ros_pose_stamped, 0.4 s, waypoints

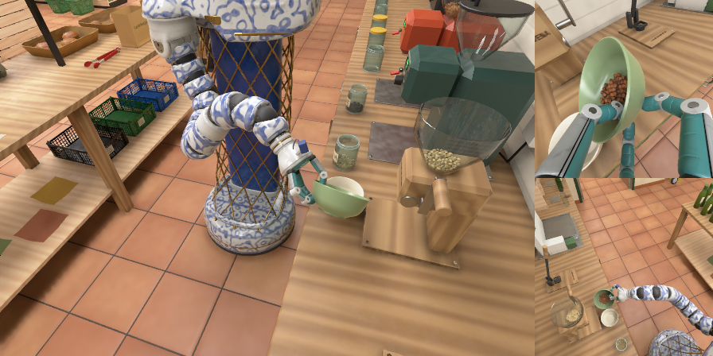R 619 466 137, 44 74 -51, 46 -67 -58, 29, tips 0 8 133, 22 20 134, -21 21 135. Camera 1120 496 672, -68 -23 -69, -30 95 -2
pose: {position: {x: 0.6186, y: 0.4664, z: 0.1370}, orientation: {x: -0.859, y: -0.126, z: -0.313, w: 0.384}}
gripper: {position: 0.0291}
thumb: {thumb_x: 0.0000, thumb_y: 0.0081, thumb_z: 0.1329}
index: {index_x: 0.0216, index_y: 0.0203, index_z: 0.1341}
middle: {middle_x: -0.0214, middle_y: 0.0211, middle_z: 0.1347}

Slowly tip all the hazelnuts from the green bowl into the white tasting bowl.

pose: {position: {x: 0.5781, y: 0.4572, z: 0.1301}, orientation: {x: -0.825, y: -0.185, z: -0.415, w: 0.336}}
gripper: {position: 0.0277}
thumb: {thumb_x: 0.0000, thumb_y: 0.0205, thumb_z: 0.1195}
index: {index_x: 0.0193, index_y: 0.0105, index_z: 0.1318}
middle: {middle_x: -0.0203, middle_y: 0.0108, middle_z: 0.1331}
